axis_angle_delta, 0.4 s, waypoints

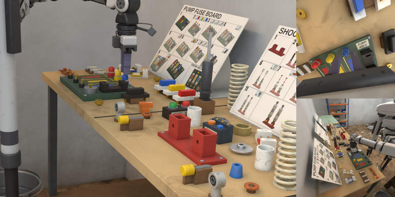R 558 -245 839, 1 -1 -100, -69 -73 0, 32. Base. Camera -802 -1135 1208, 83 48 -28, 52 -85 6

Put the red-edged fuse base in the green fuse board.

position: 0.0 0.0 2.3; rotation: 0.64 0.03 -0.77 0.1
